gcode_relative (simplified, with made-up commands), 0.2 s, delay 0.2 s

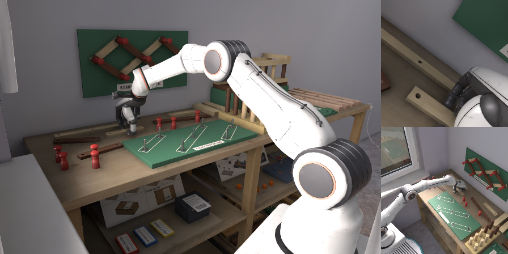R 891 -144 -1, 2 -1 -100, 97 -24 2, 20, tips 24 37 155, 24 96 157, 8 61 106, -14 57 94, -30 55 85. Base. Camera -38 579 444, 59 -74 -34, -77 -63 3

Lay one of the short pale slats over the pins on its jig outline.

G91 G1 X-0.1 Y-0.1 Z-0.3 A0.0 B0.0 C0.0 S13.5
M100 (thumb) -0.2 4.9 0.2
M100 (index) 0.0 -5.0 -0.1
